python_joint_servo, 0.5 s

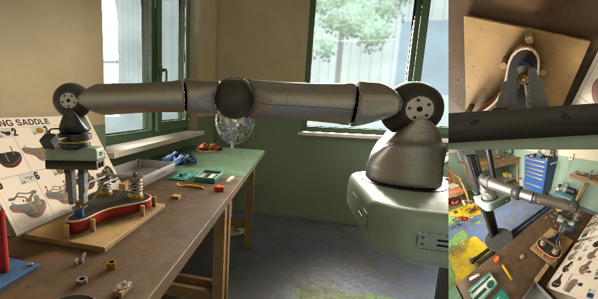R joints 1 86 75 31 -75 86 102, 753 168 93, -1 0 -100, 96 29 -1, 12. Torso joints 551. Base. Camera 270 707 313, 24 -96 -15, -97 -25 3
arm.servo_j([0.019, 1.509, 1.306, 0.534, -1.309, 1.497, 1.778])
arm.gripper.move(0.012)
torso.move(0.551)
base.move(0.000, 0.000, 0.000)

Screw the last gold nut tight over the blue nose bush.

arm.servo_j([-0.002, 1.503, 1.271, 0.491, -1.275, 1.492, 2.603])
arm.gripper.move(0.009)
torso.move(0.548)
